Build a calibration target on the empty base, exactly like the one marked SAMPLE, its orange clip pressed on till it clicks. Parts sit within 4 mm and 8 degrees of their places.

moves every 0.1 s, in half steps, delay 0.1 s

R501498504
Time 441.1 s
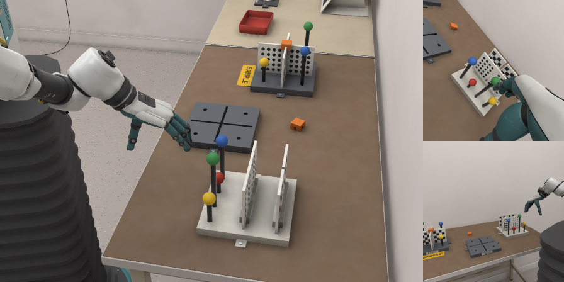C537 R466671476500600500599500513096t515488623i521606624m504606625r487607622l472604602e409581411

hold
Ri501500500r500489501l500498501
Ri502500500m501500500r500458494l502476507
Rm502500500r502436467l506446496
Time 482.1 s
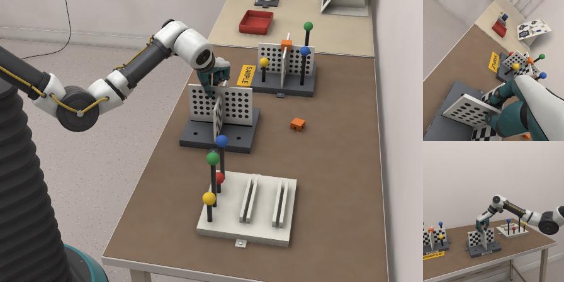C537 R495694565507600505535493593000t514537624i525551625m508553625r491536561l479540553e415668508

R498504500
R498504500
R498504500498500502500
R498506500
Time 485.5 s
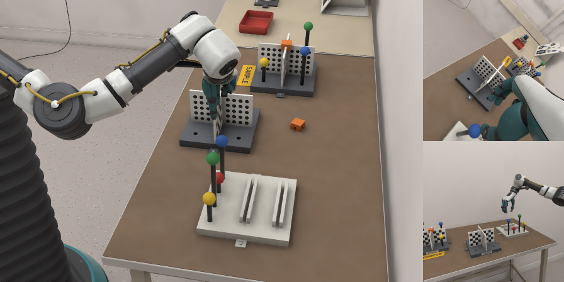C537 R497669498501600502495498600041t515519624i524575625m507575625r490540566l478539560e424636460

R494514394498484500500l501500500
R494520410498490500500
R493524432498494500500
R493524463
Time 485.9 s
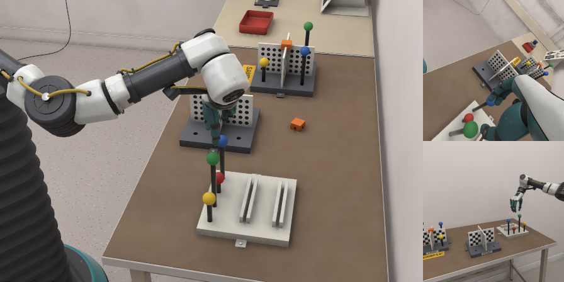C537 R496672481500600501487499599041t515519624i524575625m507575625r490540566l479539560e424632456

R494520487
R496514501
R496508503
R496502503
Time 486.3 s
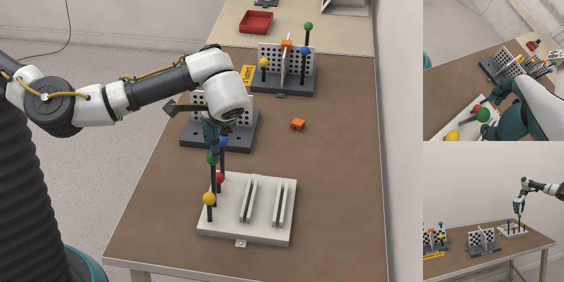C537 R496677478500600501487499599041t515519624i524575625m507575625r490540566l479539560e423633457

hold
hold
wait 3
R494496503
hold
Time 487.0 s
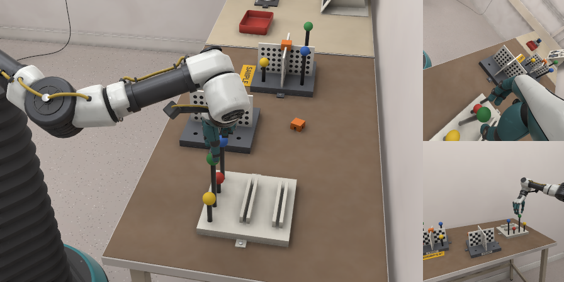C537 R496677478500600500487500599041t515519624i524575625m507575625r490540566l479539560e423633457

R494496503
hold
hold
R494508501t500504500i500495500m500495500
R492520501
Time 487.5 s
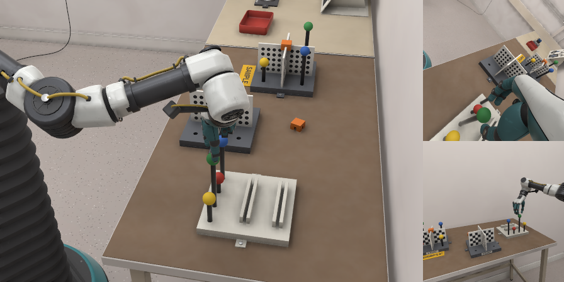C537 R496678478500600500487500599040t515519624i524574625m507574625r490540566l479539560e423633457

R492524503t500504500i500495500
R494518503t500503500i500495500m500495500
R496510503t500503500i500495500m500495500
Rt500503500i500495500
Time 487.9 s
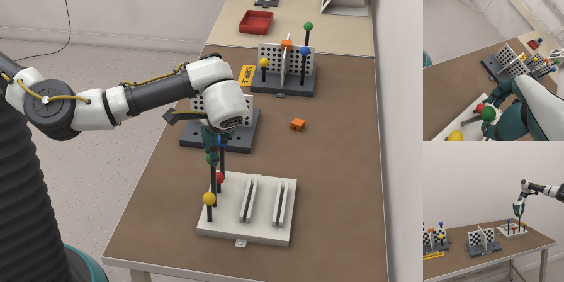C537 R496682478500600500487500599030t515523624i524568625m507569625r490540566l479539560e423635457

Rt500503500i500495500m500495500
Rt500499500i500495500m500495500
Ri500499500m499500500
Rt500510498i499496499m499497499r500500499l500500499
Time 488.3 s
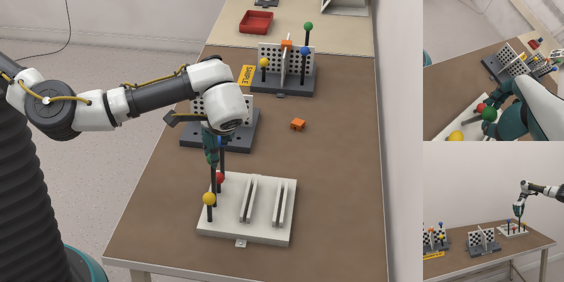C537 R496682479500600500487500599025t515523624i524563626m507564625r490540566l479539560e423635457

Rt502522495i499493498m499494497r500500497l500500497
Rt502527492i498489496m500489495l501500497
Rr500500497
Rt502524492i498486495m500487495r500500497l501501497
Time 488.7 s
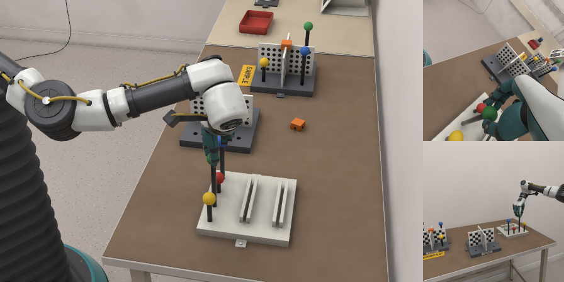C537 R496682478500600500487500599021t515527624i524563626m506564625r490540563l479539557e423635457

hold
Rr500500497
Rr500500497l500500498
hold
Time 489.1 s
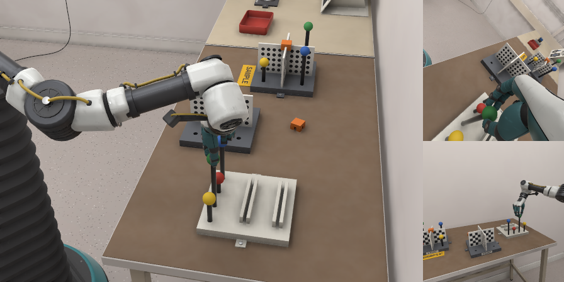C537 R496682478500600500487500599021t515527624i524562625m506563625r490540560l479540554e423635457

Rt503525492r500501497l500500498
Rr500497501
hold
Rr500498502
Rr500498502
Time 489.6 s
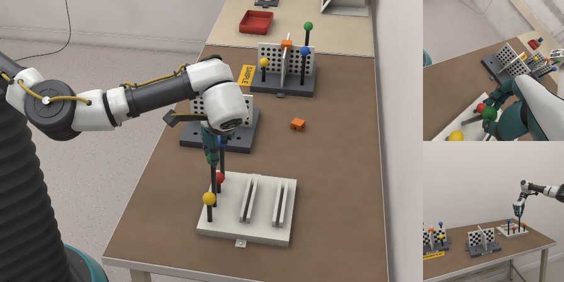C537 R496682478500600500487500599020t515527624i524563625m506563625r491536561l479540552e423635457

hold
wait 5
R496478501
R496458501
R502428502500502500500
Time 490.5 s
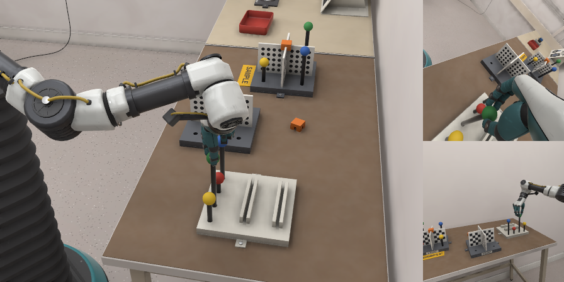C537 R496679478500600500487500599020t515527624i524562625m506563625r491536561l479540552e423634456

R509412507500504500500
R527406519500514500500
R541412533500524500500
R552424554500532500500
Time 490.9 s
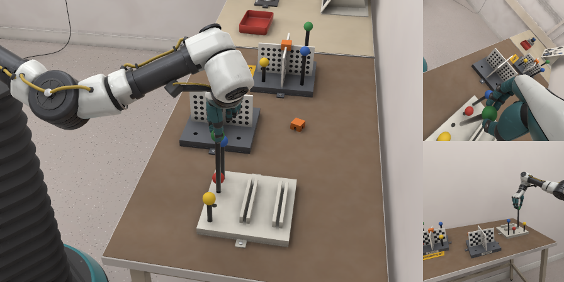C537 R501663481500600500495500600020t515527624i524562625m506563625r491536561l479540552e428630462

R556434567498536500500
R552444584498538500500
R545448593498540500500
R538456600498540498500
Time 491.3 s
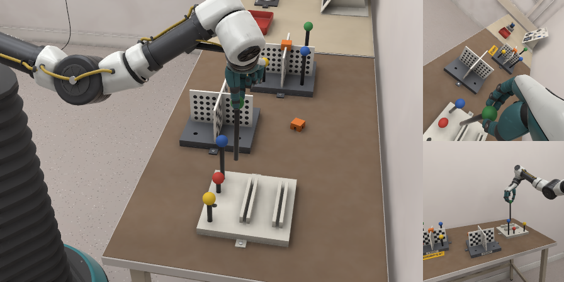C537 R513650498499600500524501597020t515527624i524562625m506563625r491536561l479540552e435628477

R532460605500538498500
R527464609500536498500
R521468610500534498500
R517474613500532498500
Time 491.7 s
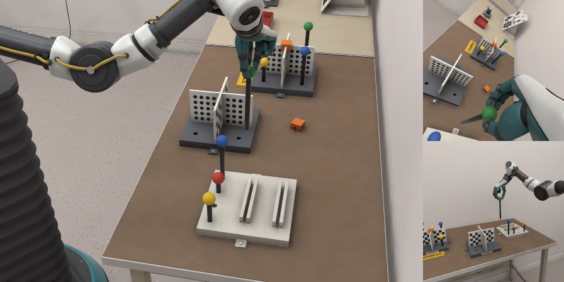C537 R519644519499600500547501588020t515527624i524562625m506563625r491536561l479540552e438629492

R512480615500530500500
R508484616500530500500
R504490617500528498500
R501496615500526498500
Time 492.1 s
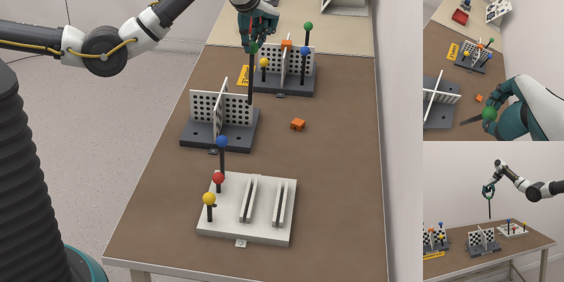C537 R521642539499600500562501579020t515527624i524562625m506563625r491536561l479540552e438630510

R499504615500526498500
R495514614498524500500
R493528610498522500500
R491546600500518498500
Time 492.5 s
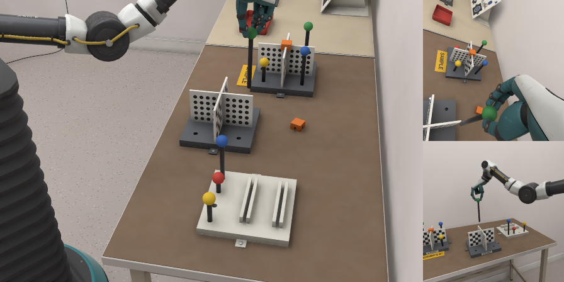C537 R521647564499600499575501566020t515527624i524562625m506563625r491536561l479540552e435629527

R489564584500516498500
R489584556500510498500
R493592535500506500500
R494594515
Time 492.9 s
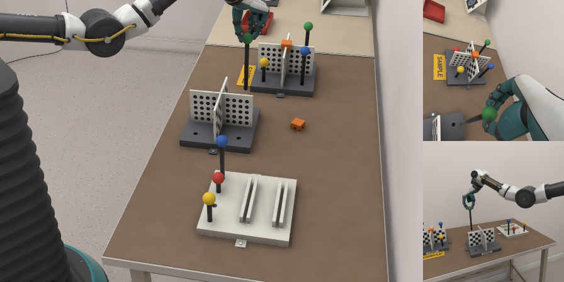C537 R520664575499600499579501561020t515527624i524562625m506563625r491536561l479540552e430635535

R497582505
R496560501
R494538501
R494518501
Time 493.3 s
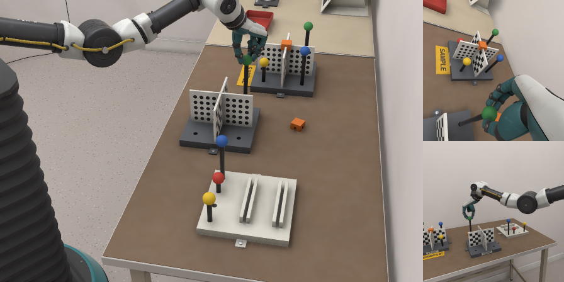C537 R520675575499600499579501561020t515527624i524562625m506563625r491536561l479540552e428640534

R496510501500500498500
hold
hold
hold
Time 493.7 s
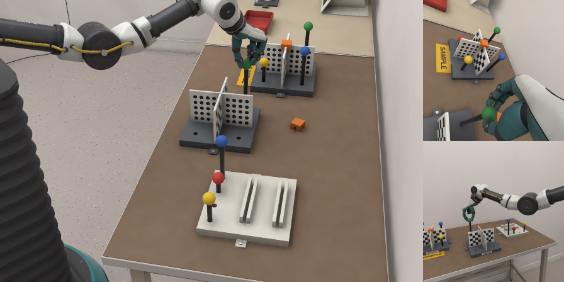C537 R520676575499600499579501561020t515527624i524562625m506563625r491536561l479540552e428641534

hold
hold
hold
R496494499
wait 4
R498498498
R500500498
R500502498
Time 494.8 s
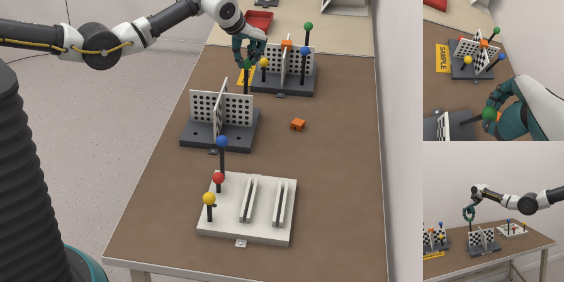C537 R520677575499600499579501561020t515527624i524562625m506563625r491536561l479540552e428640534

R498502500
R496502501
R496502501
R494502501
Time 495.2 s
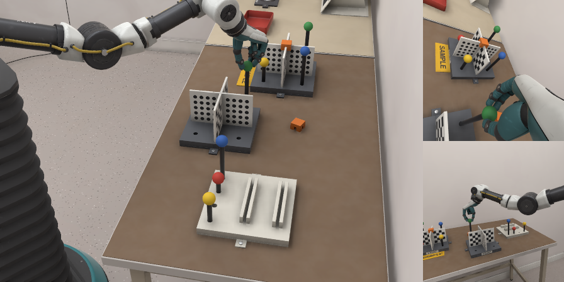C537 R520678575499600499579501561020t515527624i524562625m506563625r491536561l479540552e428640534

R494504501
R494506501
R494508501500500498500
R494508501
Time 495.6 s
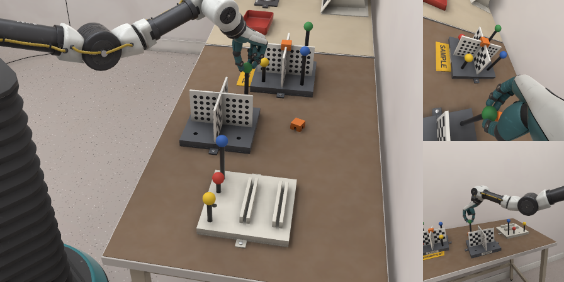C537 R520680575499600499579501561020t515527624i524562625m506563625r491536561l479540552e427641534

R494508499
R496504499
R496504499
hold
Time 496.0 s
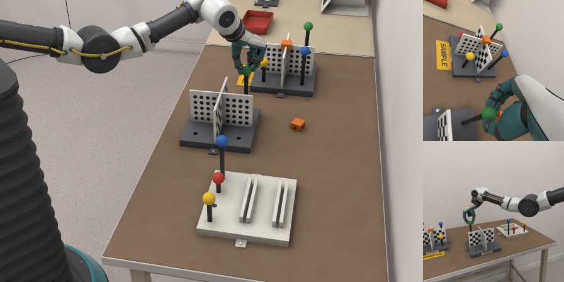C537 R520682575500600499579500561020t515527624i524562625m506563625r491536561l479540552e427643533

R496500501
hold
hold
R496498501t502519495i498490497m500491497
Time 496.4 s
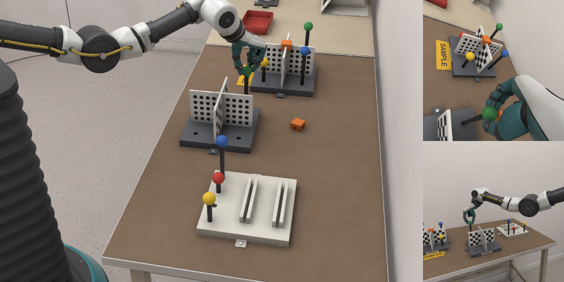C537 R520682575500600499579500561022t515526625i524563625m507564625r491536561l479540552e427642533

Rt501506499i499497499m500497499
R496496501t500499500i500501500m500501500
Rt500497500i500503500m500503500
R496492501t500496500i500505500m500505500
R496486501t500491500i500512500m500511500r500501501l500499502
R496470499t500493500i500510500r500503503l500500504
R495456495t500496500i500506500m500506500
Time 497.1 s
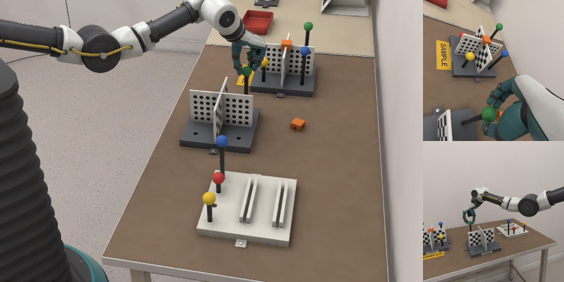C537 R520681575500600499579501561036t515520625i524571626m507572626r491536562l479539553e427642534

R491450475500502500500m500501500l500500503
R485456450500504500500t500501500
R479466416500510500500r500501501l500500502
R474474395500518500500l500500502
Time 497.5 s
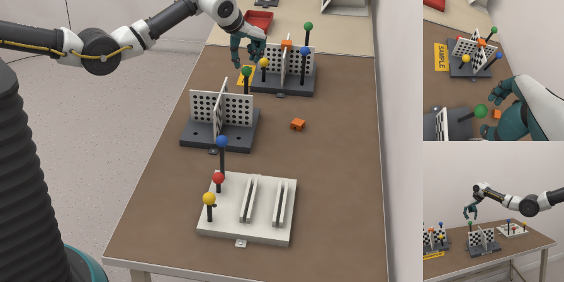C537 R518672569500600499580500560042t515518624i524575625m507575625r491539564l479539557e427647527

R470486381500524500500
R468494379500526502500r499501501l500500502
R466500380500528502500
R466506380500530502500
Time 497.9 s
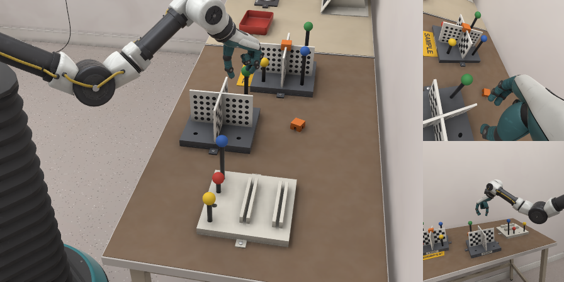C537 R513670546501600499588500547041t515519624i524575625m507575625r490540566l479539559e424658507

R464512380500530500500
R464516382500530500500
R464520382500528500500
R465524388500528502500
